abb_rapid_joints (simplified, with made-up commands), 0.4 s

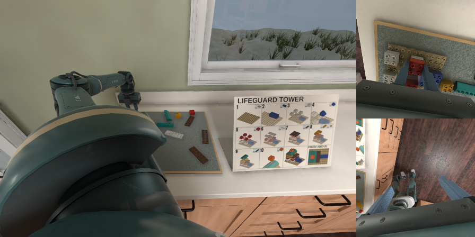R joints -16 143 43 84 -39 106 -150, 384 -272 465, 0 0 -100, 0 -100 0, 110. L joints 87 102 -103 58 -81 77 11, 200 758 57, 0 0 -100, 82 -57 0, 31. Torso joints 455. Base. Head 57 37. Camera 76 73 497, 43 67 -60, 84 -54 0
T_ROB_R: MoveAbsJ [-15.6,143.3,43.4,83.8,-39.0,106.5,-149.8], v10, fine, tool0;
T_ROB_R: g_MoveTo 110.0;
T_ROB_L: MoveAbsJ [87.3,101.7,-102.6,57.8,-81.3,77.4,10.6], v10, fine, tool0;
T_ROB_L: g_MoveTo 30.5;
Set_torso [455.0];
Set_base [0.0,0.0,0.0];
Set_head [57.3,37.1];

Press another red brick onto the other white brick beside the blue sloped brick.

T_ROB_R: MoveAbsJ [-15.6,143.3,43.5,83.7,-39.0,106.5,-149.8], v10, fine, tool0;
T_ROB_L: MoveAbsJ [87.0,101.3,-103.0,57.5,-80.9,77.0,10.7], v10, fine, tool0;
T_ROB_L: g_MoveTo 0.3;
Set_base [-0.1,0.0,0.0];
